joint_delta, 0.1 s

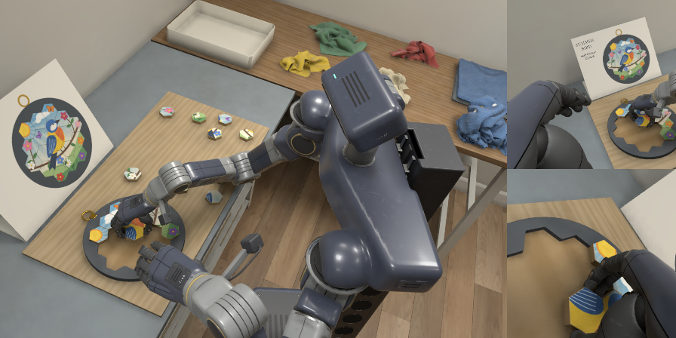R joints 25 36 -56 98 14 -84 30, 527 -81 36, -1 0 -100, 99 14 -1, 47, tips 15 15 124, 24 78 125, 6 78 125, -10 42 58, -22 42 52. L joints 62 76 -23 108 105 -102 28, 377 217 384, -2 -50 -87, -89 41 -21, 96, tips 15 12 123, 21 -106 124, 4 -106 125, -13 -107 122, -28 -104 102. Torso joints 529. Base. Camera 345 646 1122, -11 -67 -73, -99 2 13

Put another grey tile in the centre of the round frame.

R494512507508508483503509t500494500i500506500m500506500r500499500l500499501 B500500500
